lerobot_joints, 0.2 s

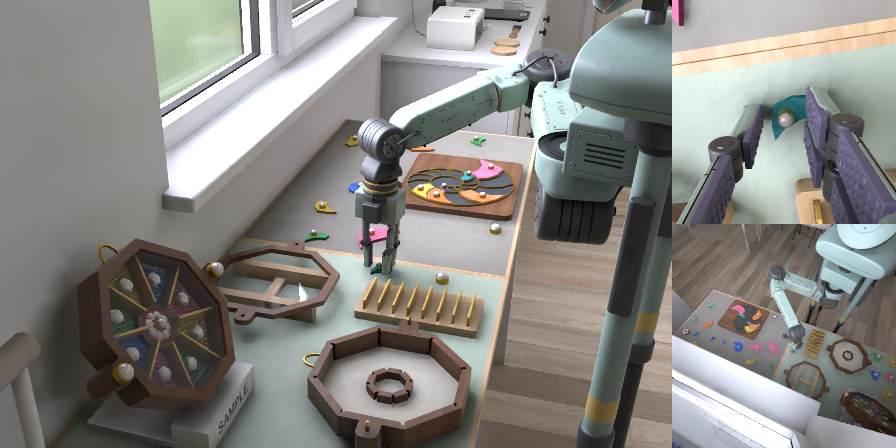R joints 68 108 -90 133 -77 78 147, 579 -7 26, 0 0 -100, -99 -11 0, 30. Torso joints 571. Base. Camera -42 1127 756, 48 -75 -45, -84 -54 0
{"j1.pos": 68.3, "j2.pos": 107.5, "j3.pos": -90.2, "j4.pos": 132.5, "j5.pos": -77.2, "j6.pos": 78.1, "j7.pos": 146.6, "grip.pos": 25, "t1.pos": 571.4, "forward.pos": 0.0, "left.pos": 0.0, "turn_left.pos": 0.0}

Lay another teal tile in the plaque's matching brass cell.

{"j1.pos": 68.2, "j2.pos": 107.5, "j3.pos": -90.2, "j4.pos": 132.5, "j5.pos": -77.2, "j6.pos": 78.1, "j7.pos": 146.6, "grip.pos": 0, "t1.pos": 571.4, "forward.pos": -0.1, "left.pos": -0.2, "turn_left.pos": 0.0}
